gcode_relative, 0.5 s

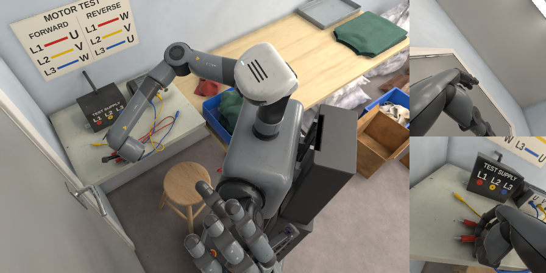R 559 2 0, 18 12 -98, 57 -82 0, 0, tips 16 38 107, 24 52 109, 6 45 64, -13 42 57. L 92 334 683, 72 -38 58, 36 -52 -78, 96, tips 17 13 122, 29 -106 123, 6 -107 125, -18 -107 121. Base. Camera 61 448 986, 18 -53 -83, -95 -31 -1

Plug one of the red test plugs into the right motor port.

T1 G91 G1 X-21.0 Y-29.4 Z46.9 A3.0 B5.5 C-12.8 S0.0
